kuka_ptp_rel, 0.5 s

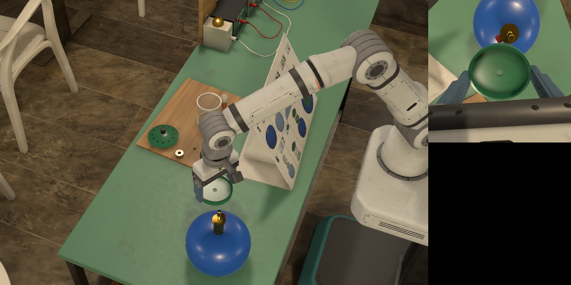R joints -41 33 81 -1 65 72, 515 398 252, 1 -1 -100, 51 86 0, 90. Torso joints 493. Base. Camera 227 1174 1414, 23 -60 -76, -93 -37 1

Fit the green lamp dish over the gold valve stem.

PTP_REL {A1 -4.16, A2 1.48, A3 -1.48, A4 0.01, A5 0.05, A6 4.16}
GRIP(83.9)
